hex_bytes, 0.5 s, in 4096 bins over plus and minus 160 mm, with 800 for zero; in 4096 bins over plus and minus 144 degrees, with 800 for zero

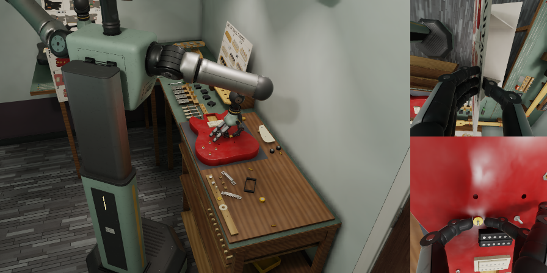R 155 1064 1474, -6 100 -3, -93 -7 -37, 18, tips 0 -18 129, 23 102 129, 0 17 131, -23 103 129. L -599 721 1795, -3 100 7, -42 -7 91, 0, tips 0 9 144, 23 -6 146, 0 -6 146, -23 -6 146. Base. Camera 1122, 1 59 81, 100 -2 0

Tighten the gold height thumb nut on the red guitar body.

84E7FF807800800800DC88008008008008008008008008008008008008057FA7FC800800800FFF800800800800800800800800800800800800800800800
